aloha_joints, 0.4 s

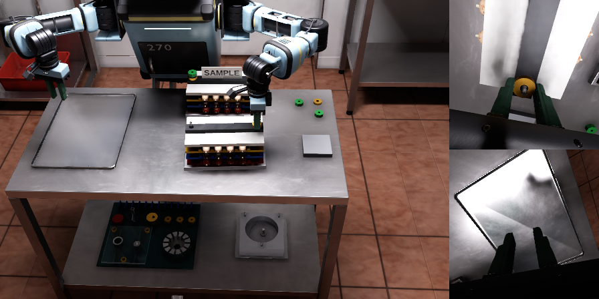R joints 122 62 -77 106 -80 108 62, 460 -338 221, 0 0 -100, -27 -96 0, 28. L joints 123 57 -92 101 96 -94 -44, 504 327 148, 0 0 -100, -100 -4 0, 29. Torso joints 426. Base. Camera 1780 314 1228, -72 -6 -69, -5 100 -3
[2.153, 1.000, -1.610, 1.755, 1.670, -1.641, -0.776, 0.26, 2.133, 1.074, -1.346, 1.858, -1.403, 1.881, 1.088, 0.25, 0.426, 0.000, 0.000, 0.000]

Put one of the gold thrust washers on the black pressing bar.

[2.150, 1.000, -1.610, 1.755, 1.669, -1.639, -0.777, 0.36, 2.133, 1.074, -1.346, 1.859, -1.403, 1.881, 1.089, 0.25, 0.426, 0.000, 0.000, 0.000]
